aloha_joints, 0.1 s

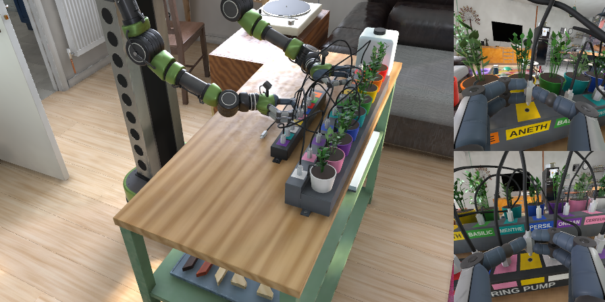R joints -12 8 60 117 -37 -32, 683 -46 880, 100 9 -5, 9 -100 1, 7, tips 0 -13 130, 12 12 131, -12 12 130. L joints 5 18 52 105 -52 -26, 757 171 917, 100 -9 -1, -9 -100 -2, 7, tips 0 12 129, 12 -12 131, -12 -12 130. Torso joints 677. Base. Camera 1259 -1076 1627, -52 60 -61, 78 62 -6
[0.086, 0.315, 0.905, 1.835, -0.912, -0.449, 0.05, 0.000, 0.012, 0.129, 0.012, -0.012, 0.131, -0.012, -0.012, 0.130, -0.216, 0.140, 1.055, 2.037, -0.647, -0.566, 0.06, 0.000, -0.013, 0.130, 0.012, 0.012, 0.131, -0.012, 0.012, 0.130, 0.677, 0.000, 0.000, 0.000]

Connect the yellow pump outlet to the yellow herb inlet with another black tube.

[0.086, 0.319, 0.893, 1.841, -0.915, -0.459, 0.00, 0.000, 0.006, 0.126, 0.012, -0.004, 0.126, -0.012, -0.006, 0.127, -0.217, 0.144, 1.043, 2.045, -0.650, -0.577, 0.00, 0.000, -0.007, 0.128, 0.012, 0.006, 0.127, -0.012, 0.007, 0.127, 0.677, 0.000, 0.000, 0.000]
